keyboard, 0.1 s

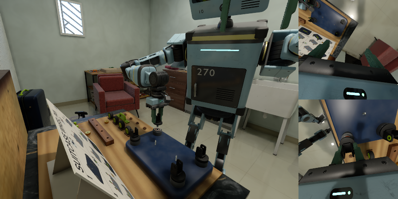R 48 313 639, 0 100 0, -79 0 -62, 31. L 242 -74 370, 0 100 0, 83 0 -56, 110. Base. Camera 439, 1 31 95, 100 -3 0

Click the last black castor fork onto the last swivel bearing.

R> f1 x30
